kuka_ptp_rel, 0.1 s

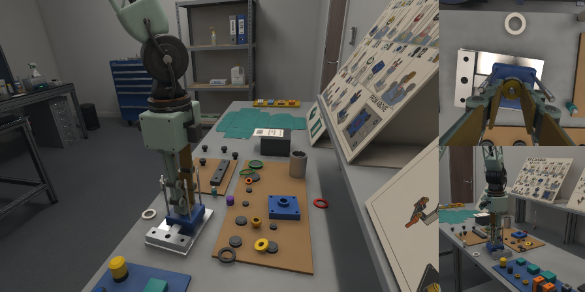R joints -14 36 123 0 22 40, 644 147 871, 0 0 -100, 44 90 0, 30. Torso joints 99. Camera 707 -368 1248, 6 91 -42, 99 -9 -5

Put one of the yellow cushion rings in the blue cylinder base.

PTP_REL {A1 0.03, A2 0.03, A3 0.03, A4 0.01, A5 -0.06, A6 0.21}
GRIP(22.0)
